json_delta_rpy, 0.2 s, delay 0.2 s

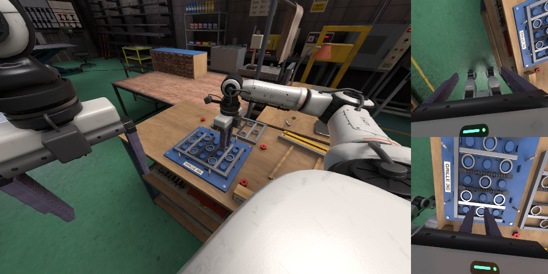R 390 -415 941, 0 0 -100, 18 -98 0, 27. L 371 -22 1093, 0 0 -100, 0 -100 0, 128. Base. Head -43 39. Camera 133 -59 1345, 57 -53 -63, -68 -73 0

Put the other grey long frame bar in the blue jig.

{"right": {"position": {"x": -25.7, "y": -41.7, "z": 0.0}, "rotation": {"roll": -0.2, "pitch": 0.2, "yaw": -0.8}}}
